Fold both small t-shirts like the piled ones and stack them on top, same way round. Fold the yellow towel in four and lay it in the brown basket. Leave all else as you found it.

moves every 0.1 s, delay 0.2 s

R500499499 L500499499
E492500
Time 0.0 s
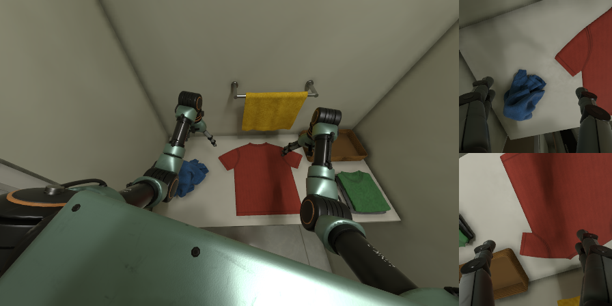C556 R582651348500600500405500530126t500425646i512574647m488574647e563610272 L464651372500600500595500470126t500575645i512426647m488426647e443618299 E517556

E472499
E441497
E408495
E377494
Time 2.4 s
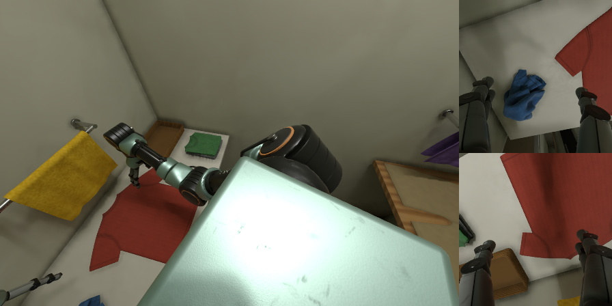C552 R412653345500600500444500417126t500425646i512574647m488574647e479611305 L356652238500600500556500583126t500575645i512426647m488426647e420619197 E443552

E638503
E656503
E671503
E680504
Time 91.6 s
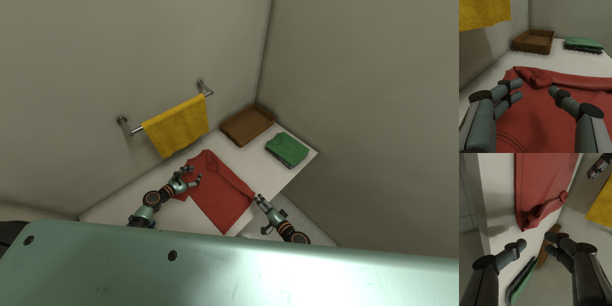C557 R536681301461546580448418522028t500477645i512522646m488522646e551615185 L457675335556539573580500440040t500529645i512472646m488472646e416623219 E505557

hold
hold
hold
hold
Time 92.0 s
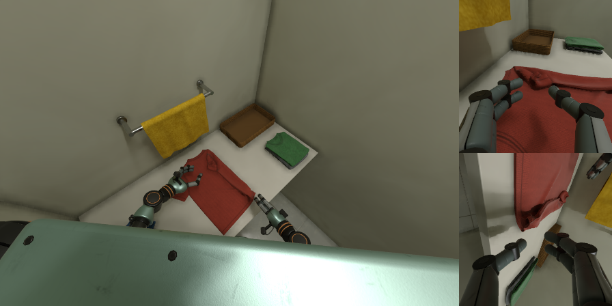C557 R536681301461546580448418522028t500477645i512522646m488522646e551615185 L457675336556539573580500440040t500529645i512472646m488472646e416623219 E505557

hold
hold
hold
hold
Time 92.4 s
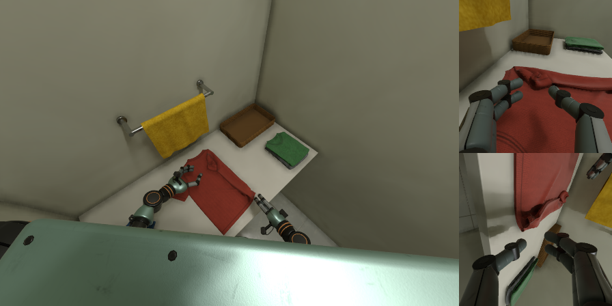C557 R536681301461546580448418522028t500477645i512522646m488522646e551615185 L457675336556539573580500440040t500529645i512472646m488472646e416623219 E505557

hold
hold
L505499503498502502500t500496500i500504500m500504500
L510499508496504505500t500489500i500511500m500511500
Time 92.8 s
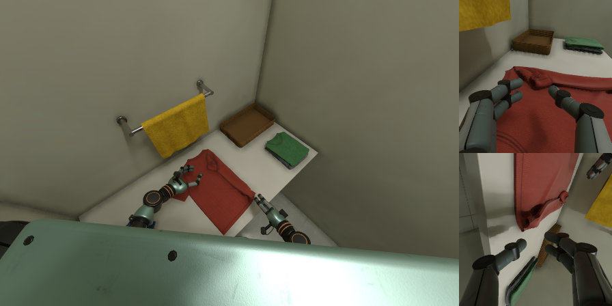C557 R536681301461546580448418522028t500477645i512522646m488522646e551615185 L457675336556539573580500440040t500529645i512472646m488472646e416623219 E505557

L515499514493506508500t500493498i500505499m500505499
L518501517491507510500t500498500i500502500m500502500
L519501518490507511500t500498500i500502500m500502500
L519500519490508512500t500489497i500509498m500509498
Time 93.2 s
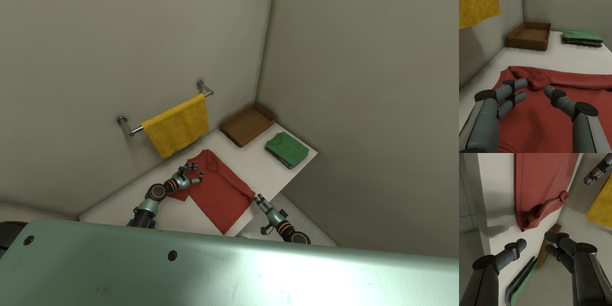C557 R536681301461546580448418522028t500477645i512522646m488522646e552615185 L462675339557548567575502434025t500521645i512479646m488479646e419625223 E505557

L519500519490508512500t500499501i500502501m500502501
L519501519490508512500t500497500i500502500m500502500
L519502518491509512500t500490496i500509497m500509497
L520502519492509512500t500497499i500502499m500503499
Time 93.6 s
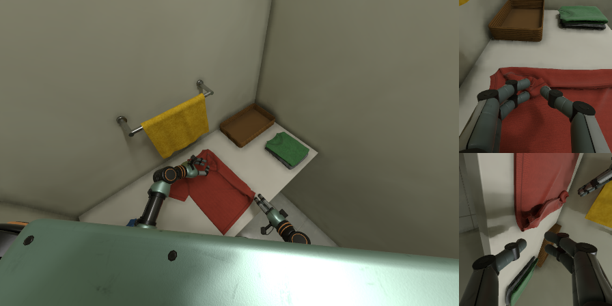C557 R536681301461546580448418522028t500477645i512522646m488522646e551615185 L470676347554566553567505426017t500517644i512483646m488483646e428629235 E505557

L520503519493510512500t500491497i500508498m500508498
L520504519494510512500t500507503i500495502m500496502
L519507518495510511500t500506503i500496502
L518510517496510510500
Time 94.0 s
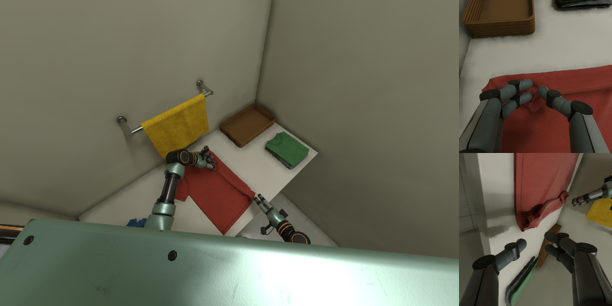C557 R536681301461546580448418522028t500477645i512522646m488522646e551615185 L478678354547579538556507417006t500511642i512488644m488488644e441630251 E505557

L513516511498507509500m500497501
L508520506499504507500
L504518502500502505500
L501512500
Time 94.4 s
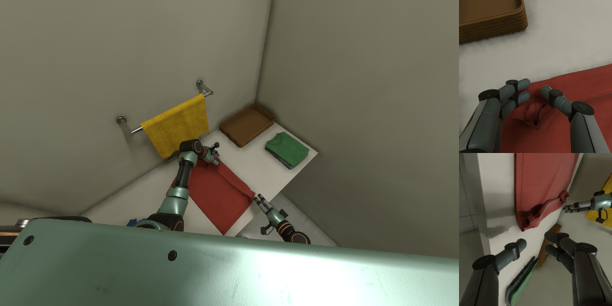C557 R536681301461546580448418522028t500477645i512522646m488522646e551615185 L484684360540587529544509411017t500518645i512484646m488484646e450627263 E505557

L500506499500500501500
hold
hold
L500499499
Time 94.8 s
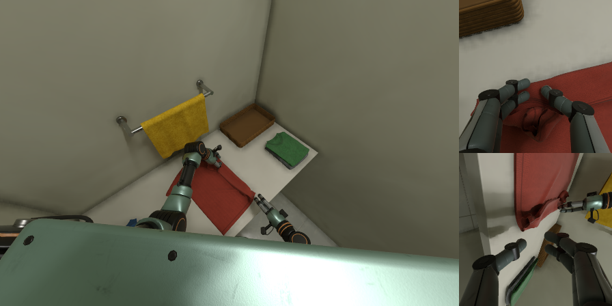C557 R536681301461546580448418522028t500477645i512522646m488522646e551615185 L485689361537588528543511410017t500518645i512484646m488483646e452627266 E505557

hold
hold
hold
L499499499
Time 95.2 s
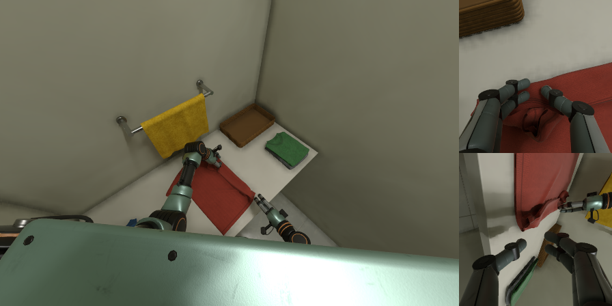C557 R536681301461546580448418522028t500477645i512522646m488522646e551615185 L485689361537588528543511410017t500518645i512484646m488483646e452627266 E505557

hold
hold
hold
L496498496499499501500
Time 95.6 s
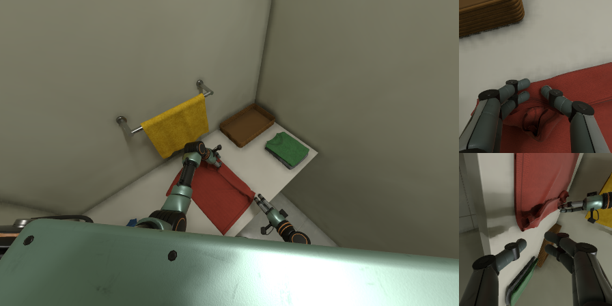C557 R536681301461546580448418522028t500477645i512522646m488522646e551615185 L485689361537588528543511410017t500518645i512484646m488483646e452627266 E505557

L493498492499498503500
L489499489498498504500
L487499487497498505500
L484499486496498506500
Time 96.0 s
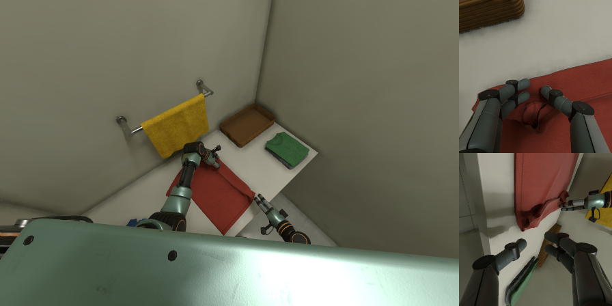C557 R536681301461546580448418522028t500477645i512522646m488522646e551615185 L483689359534590528544511411017t500518645i512484646m488483646e452627264 E505557

L484499486495497506500
L484500486495497506500
L484500487495497507500
L484500486495497507500
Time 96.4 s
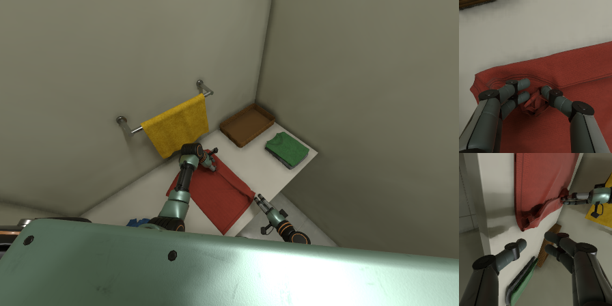C557 R536681301461546580448418522028t500477645i512522646m488522646e551615185 L476689353526594523547509412017t500518645i512484646m488483646e451628261 E505557

L484500486494497507500
L485500487494497506500
L484500487495497506500
L484500487495496506500
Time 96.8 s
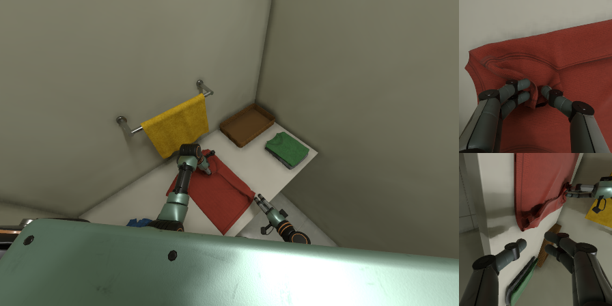C557 R536681301461546580448418522028t500477645i512522646m488522646e551615185 L469689348516597517550507413017t500518645i512484646m488483646e451629259 E505557

L484500486495495505500
L485498486496494505500
L486495486497493504500
L487492486497492503500
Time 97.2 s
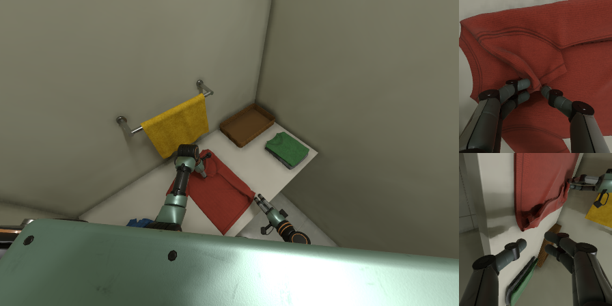C557 R536681301461546580448418522028t500477645i512522646m488522646e551615185 L462690342507599511554505416017t500518645i512483646m488483646e449629257 E505557

L487491486497492503500
L488490486498494502500
L488488486498496502500
L489487485497498501500
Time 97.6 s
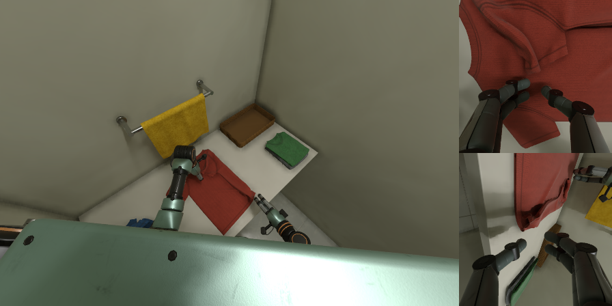C557 R536681301461546580448418522028t500477645i512522646m488522646e551615185 L457687337502600508563505422017t500518645i512483646m488483646e448630254 E505557

L490486486496499501500
L491486486496499500500
L492487488497500500500
L493489490497500500500
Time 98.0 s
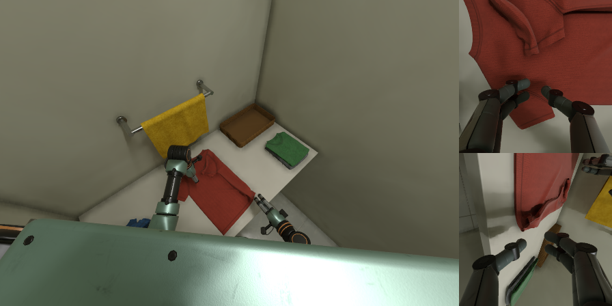C557 R536681301461546580448418522028t500477645i512522646m488522646e551615185 L452681331500600504565503424017t500518645i512483646m488483646e445630251 E505557

L495492493
L497496496
L499498498
hold
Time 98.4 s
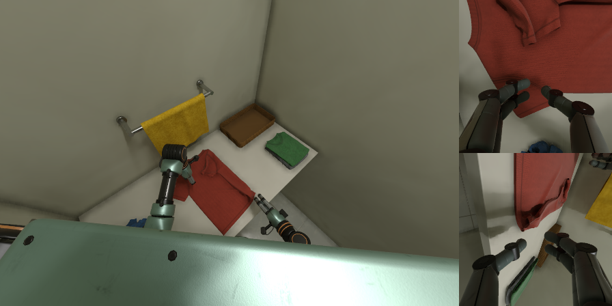C557 R536681301461546580448418522028t500477645i512522646m488522646e551615185 L450678328500600501565500424017t500518645i512483646m488483646e442631249 E505557

hold
R502495500498503502500
R504491501495506504500
R506486502491509506500
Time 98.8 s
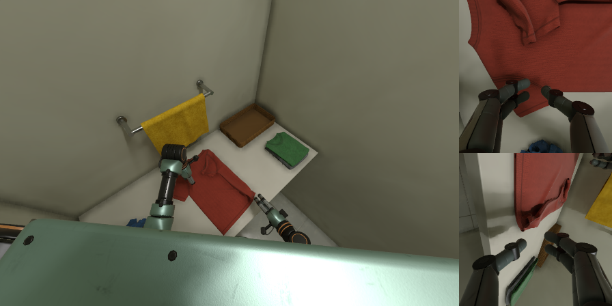C557 R536681301461546580448418523028t500477645i512522646m488522646e551615185 L450677328500600500565500424017t500518645i512483646m488483646e442631249 E505557

R507483502489511507500
R508481503489512508500
R508481503489513509500
R508481503489513509500
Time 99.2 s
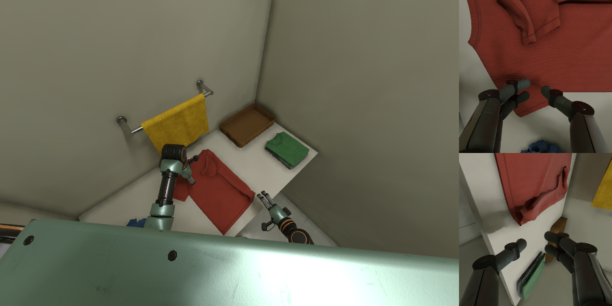C557 R539675302467553578459418539028t500477645i512522646m488522646e549614183 L450677328500600500565500424017t500518645i512483646m488483646e442631249 E505557

R508482503488513509500
R509482503488513509500
R509481504489513509500
R509481503489513509500
